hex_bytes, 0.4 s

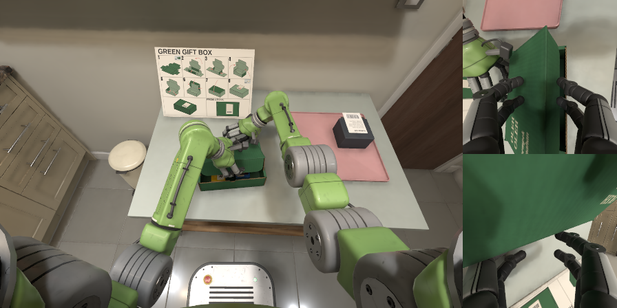R 3 718 517, -61 79 -6, -79 -61 -8, 49, tips 18 -32 147, 18 32 146, -18 32 147, -18 -33 147. L 16 628 376, 40 87 29, 9 28 -96, 53, tips 19 35 147, 18 -34 146, -18 -35 146, -18 37 146. Base. Head 0 57. Camera 770, 0 84 54, 100 0 0

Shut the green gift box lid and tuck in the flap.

8058037FE8008008009C88008008008008008008008008008008008007AE8FC8AAA417FF90994A80080080080080080080080380D8007E080F800800800800800
